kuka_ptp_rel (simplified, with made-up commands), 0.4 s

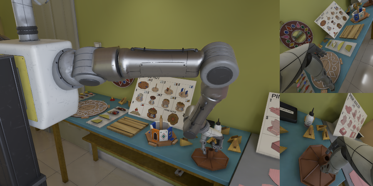R joints 58 86 -117 110 12 -48 138, 494 -556 52, 0 1 -100, 69 -73 0, 28, tips 13 20 134, 16 82 136, 7 47 80, -11 43 71. L joints 98 100 -134 129 57 -14 29, 498 402 222, 0 0 -100, -82 57 0, 104, tips 9 10 133, 25 -112 135, 6 -113 135, -11 -113 131. Torso joints 774. Base. Camera -396 -704 650, 81 48 -33, 50 -86 -3

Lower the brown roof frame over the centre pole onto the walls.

R: PTP_REL {A1 0.03, A2 -0.02, A3 0.00, A4 0.04, A5 0.03, A6 -0.06, A7 -0.01}
R: GRIP(20.1)
R: SET_thumb({thumb_x 1.0, thumb_y 5.4, thumb_z 0.0})
R: SET_index({index_x 0.1, index_y -6.2, index_z 0.0})
